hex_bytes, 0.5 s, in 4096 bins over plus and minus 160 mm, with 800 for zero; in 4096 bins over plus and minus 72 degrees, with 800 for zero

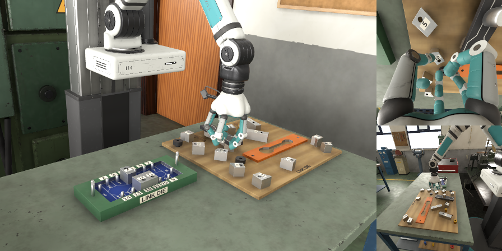R 133 390 883, 0 100 0, 99 0 -15, 27, tips 0 -28 147, 26 -8 108, 11 15 147, -11 15 147, -25 -9 108. Base. Camera 457, 2 36 93, 100 -6 0

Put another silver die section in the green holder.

800800800800800800BD280072780080080080080D81C8007F181A800800800800800800800
